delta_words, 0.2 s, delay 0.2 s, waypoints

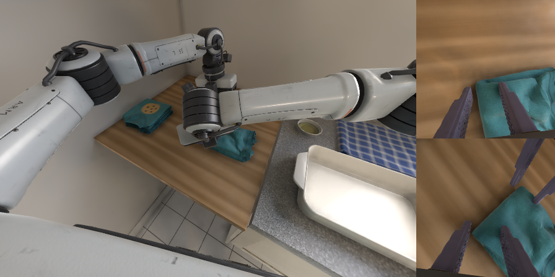R 1 360 316, 4 85 53, 96 -18 21, 48. L 50 364 428, 17 98 -9, 88 -20 -44, 44. Base. Head 12 49. Camera 404, 0 75 66, 100 0 0

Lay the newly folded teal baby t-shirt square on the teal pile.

R down 16 L right 2 down 16 tipaway 0 B500500500 E501499
